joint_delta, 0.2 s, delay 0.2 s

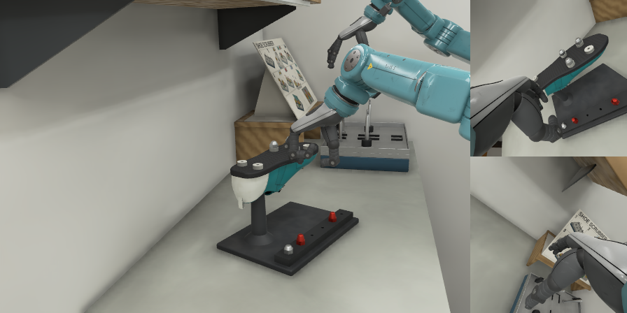R joints 118 42 -72 99 78 -98 55, 532 -195 354, 0 0 -100, 100 0 0, 96, tips 15 -12 123, 21 106 124, 4 106 125. L joints 130 77 -110 125 74 -70 52, 472 327 199, 0 0 -100, -100 0 0, 20, tips 17 -23 107, 17 -72 108, 6 -43 75. Torso joints 275. Base. Camera 197 1125 470, 47 -84 -28, -88 -48 -5

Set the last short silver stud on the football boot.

R496500498501498503500500 L398512425469330562644494t500498499i500503500m500499500 T502 B500500500
